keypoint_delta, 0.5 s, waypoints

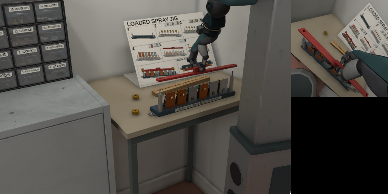R 204 404 1101, 18 95 -25, -48 31 82, 7, tips 19 56 115, 23 77 103, 5 79 108. Base. Camera 551, -1 42 91, 100 2 0

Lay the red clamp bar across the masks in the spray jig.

R500510495494504507500499496t503512491i500496498m500498499 B500500500
